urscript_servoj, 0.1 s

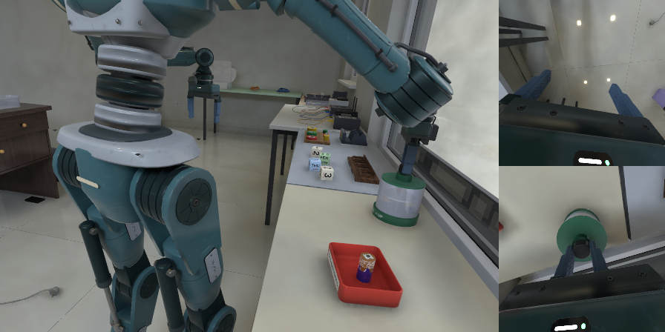R joints 17 50 -11 82 51 -94 80, 430 -473 142, 0 0 -100, 98 19 0, 29. L joints 46 40 -57 95 58 -94 44, 464 218 168, 0 0 -100, 0 100 0, 110. Torso joints 494. Base. Camera -394 -492 369, 82 48 -33, 52 -85 6
servoj([0.3034, 0.8673, -0.1897, 1.4385, 0.8815, -1.6462, 1.3951]) # right
rq_move(188) # right
servoj([0.8096, 0.6993, -0.9935, 1.6612, 1.0194, -1.6421, 0.7737]) # left
rq_move(0) # left
set_torso([0.494])
set_base([0.000, 0.000, 0.0000])

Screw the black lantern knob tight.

servoj([0.2898, 0.7991, -0.1005, 1.4344, 0.7993, -1.6964, 1.8437]) # right
rq_move(254) # right
set_base([0.000, 0.000, -0.0001])
